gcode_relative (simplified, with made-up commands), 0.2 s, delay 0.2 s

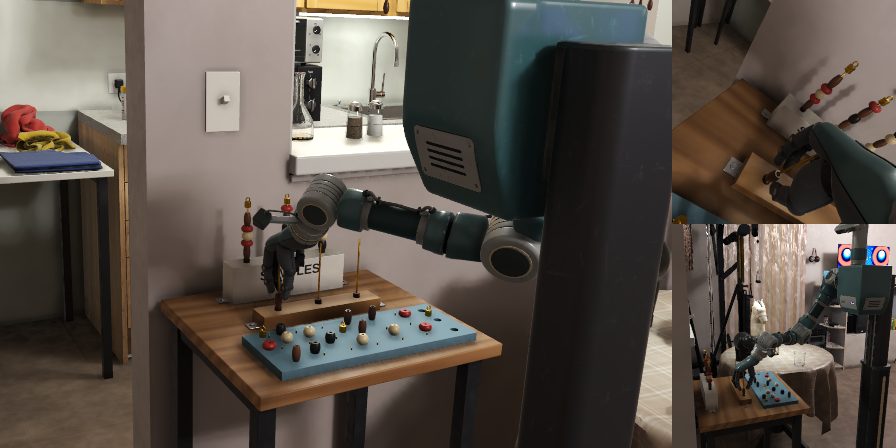R 605 13 67, 5 0 -100, 100 1 5, 20, tips 15 29 124, 24 64 126, 6 64 126, -10 40 64, -22 40 58. Base. Camera -636 640 574, 83 -49 -26, -50 -86 5

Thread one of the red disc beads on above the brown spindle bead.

G91 G1 X-0.1 Y0.6 Z15.6 A0.0 B0.0 C0.0 S20.0
M100 (little) 0.8 -1.0 0.7
